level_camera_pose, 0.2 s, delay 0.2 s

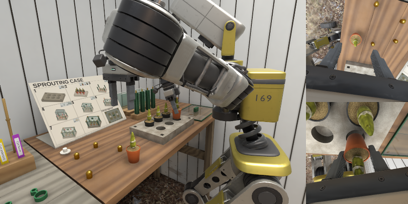R 121 269 873, 33 94 -9, 26 0 97, 50. L -98 135 514, 0 100 0, -79 0 61, 64. Base. Camera 1156, -1 25 97, 100 2 0
R530567468533594491526500597050 L475534379500600500421500561064 B500500500

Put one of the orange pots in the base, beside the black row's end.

R531575468533594491526500597043
